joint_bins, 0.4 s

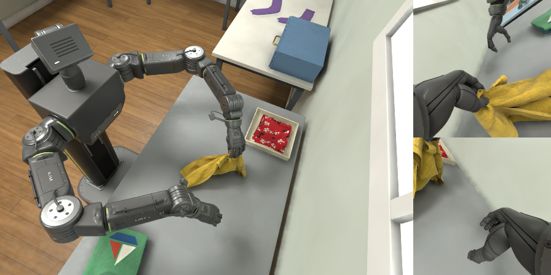R joints 105 36 -109 83 86 -49 30, 645 -144 938, 0 0 -100, 93 37 0, 55, tips 12 5 104, 18 73 105, 3 73 105, -10 74 102, -23 73 92. L joints 96 40 -91 81 103 -49 -13, 631 114 974, 9 -12 -99, -63 76 -15, 4, tips 14 -37 103, 17 -55 105, 3 -52 106, -10 -50 102, -23 -51 92. Torso joints 626. Base. Camera 662 -378 1797, -15 52 -84, 90 42 10

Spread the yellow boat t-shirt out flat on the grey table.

128 128 128 128 128 128 128 176 128 128 128 128 128 128 128 128 128 128 128 128 128 128 128 126 144 133 127 146 128 101 0 128 127 128 128 129 128 128 130 128 128 129 128 128 128 128 128 128 128 128
